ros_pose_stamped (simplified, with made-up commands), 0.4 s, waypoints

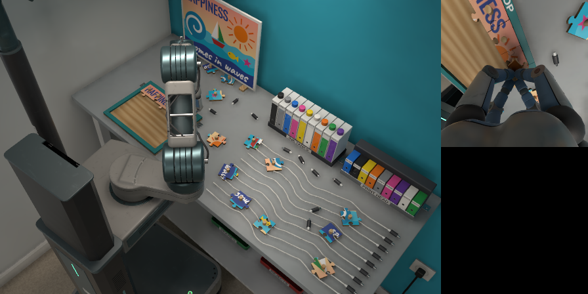R 425 93 69, 0 0 -100, 22 -98 0, 7, tips 0 -13 157, 14 0 157, 0 13 157, -12 0 157. Base. Camera -429 -682 1270, 51 37 -77, 60 -80 1
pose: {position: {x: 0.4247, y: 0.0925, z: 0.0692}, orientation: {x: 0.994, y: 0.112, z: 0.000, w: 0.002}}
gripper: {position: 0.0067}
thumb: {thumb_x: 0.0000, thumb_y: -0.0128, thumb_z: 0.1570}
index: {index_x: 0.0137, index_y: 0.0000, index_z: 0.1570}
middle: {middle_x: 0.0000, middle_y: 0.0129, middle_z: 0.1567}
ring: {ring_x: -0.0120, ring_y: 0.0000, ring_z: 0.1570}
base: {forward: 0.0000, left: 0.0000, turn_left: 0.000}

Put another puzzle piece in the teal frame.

pose: {position: {x: 0.3889, y: 0.1169, z: 0.0633}, orientation: {x: 0.999, y: -0.050, z: 0.002, w: 0.002}}
gripper: {position: 0.0000}
thumb: {thumb_x: 0.0000, thumb_y: -0.0041, thumb_z: 0.1528}
index: {index_x: -0.0003, index_y: 0.0000, index_z: 0.1498}
middle: {middle_x: 0.0000, middle_y: 0.0008, middle_z: 0.1497}
ring: {ring_x: 0.0010, ring_y: 0.0000, ring_z: 0.1500}
base: {forward: 0.0001, left: 0.0000, turn_left: 0.000}
